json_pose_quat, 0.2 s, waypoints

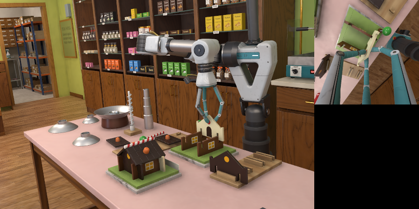R 462 -8 134, -2 2 -100, -96 28 3, 19, tips 0 -8 198, 18 9 199, -17 9 200. Base. Camera 1569 654 502, -75 -63 -22, -63 77 -8
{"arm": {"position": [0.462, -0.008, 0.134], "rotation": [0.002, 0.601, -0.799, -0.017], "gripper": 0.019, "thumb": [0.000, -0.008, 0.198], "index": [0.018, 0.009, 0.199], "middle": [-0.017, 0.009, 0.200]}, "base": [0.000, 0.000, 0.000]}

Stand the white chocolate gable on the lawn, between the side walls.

{"arm": {"position": [0.463, -0.007, 0.122], "rotation": [0.000, 0.601, -0.799, -0.018], "gripper": 0.004, "thumb": [0.000, -0.001, 0.196], "index": [0.018, 0.004, 0.199], "middle": [-0.016, 0.004, 0.199]}}
